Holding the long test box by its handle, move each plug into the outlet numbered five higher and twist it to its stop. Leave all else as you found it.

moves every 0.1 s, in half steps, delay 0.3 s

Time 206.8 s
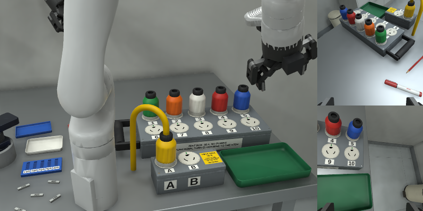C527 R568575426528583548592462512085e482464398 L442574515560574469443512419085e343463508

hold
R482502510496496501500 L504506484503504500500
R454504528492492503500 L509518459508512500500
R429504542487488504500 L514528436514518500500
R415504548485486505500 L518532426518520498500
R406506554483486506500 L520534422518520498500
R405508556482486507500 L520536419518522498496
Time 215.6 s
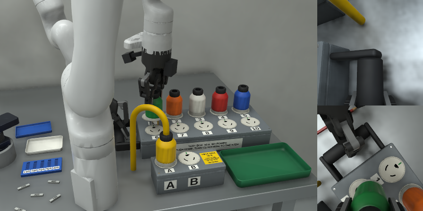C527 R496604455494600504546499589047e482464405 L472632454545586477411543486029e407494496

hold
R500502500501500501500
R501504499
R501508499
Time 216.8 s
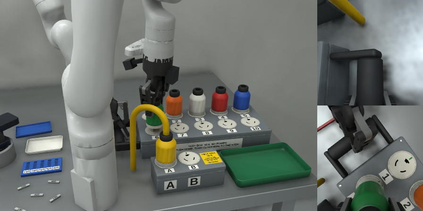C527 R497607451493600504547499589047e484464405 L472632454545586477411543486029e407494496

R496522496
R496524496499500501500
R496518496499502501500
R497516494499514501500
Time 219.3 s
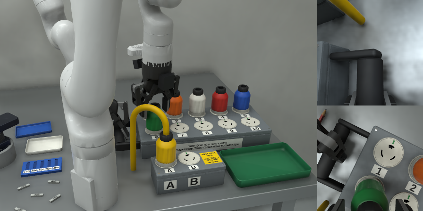C527 R497608451496600507582499558064e480464406 L472632454545586477411543486029e407494496

R545502574503492506500
R541532567504490504500
R532552553506490506500
R519560529506492506500
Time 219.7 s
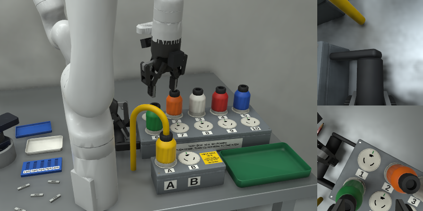C527 R504597461494599509580499561064e479463405 L472632454545586477411543486029e407494496

R507556513504494501500
R500536503
hold
hold
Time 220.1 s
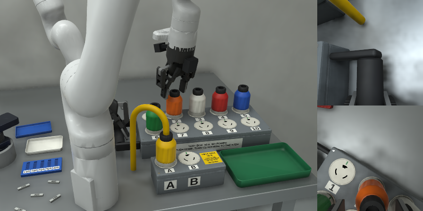C527 R511607473488599512575501566064e500469415 L472632454545586477411543486029e407494496

hold
R501500499501500501460
R501500499501500501460
R499500499500500500460
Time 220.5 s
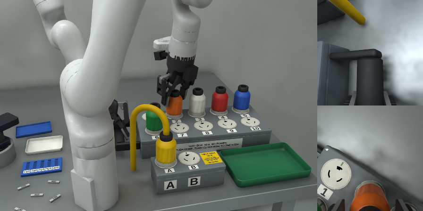C527 R511611473489599513574500567064e503471417 L472632454545586477411543486029e407494496

R497500500500500500460
R500500500500500500490
R500500500500500500490
R500500500500498500490
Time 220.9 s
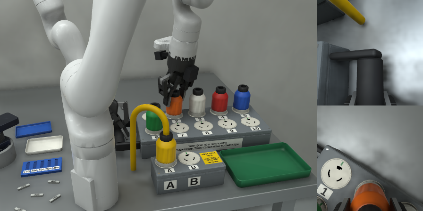C527 R511611473488598513574500567047e503471416 L472632454545586477411543486029e407494496

R500500500500484500500
R500500500500466500500
R499500499500458500500
R499500499500458500500
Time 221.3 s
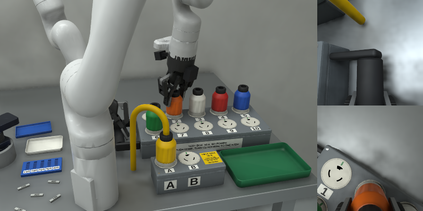C527 R511611473488598513574500568047e503471416 L472632454545586477411543486029e407494496

R499500499500458500500
R499496499500462500500
R499490499500476500500
R499484499500492500500
